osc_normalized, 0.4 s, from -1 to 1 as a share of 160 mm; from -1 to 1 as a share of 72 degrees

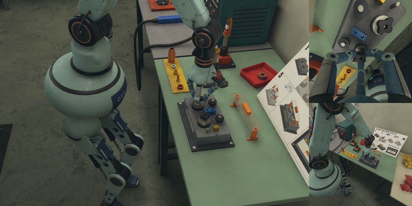R 403 -63 94, 0 -1 -100, -88 -48 0, 23, tips 0 -19 145, 18 11 145, -15 10 145. Base. Camera 505 -887 828, -23 70 -68, 95 31 0

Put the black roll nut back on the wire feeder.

[-0.001, -0.005, -0.001, 0.001, 0.002, -0.343, 0.89, 0.000, 0.000, 0.000, -0.001, 0.006, 0.001, -0.008, 0.003, 0.004, 0.000, 0.000, 0.000]
